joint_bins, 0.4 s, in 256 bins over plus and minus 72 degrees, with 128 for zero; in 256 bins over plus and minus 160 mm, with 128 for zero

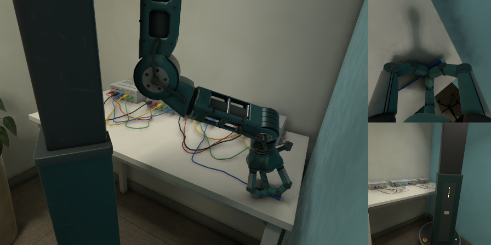R joints 25 -11 86 34 -62 75, 347 -96 0, 17 -28 -95, -50 -85 17, 3, tips 0 -12 134, 6 4 131, -9 5 133. Torso joints 840. Base. Camera -100 -453 454, 39 82 -43, 91 -40 5

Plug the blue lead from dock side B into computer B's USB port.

128 127 132 127 125 130 0 128 131 127 126 127 127 131 126 127 128 128 128 128
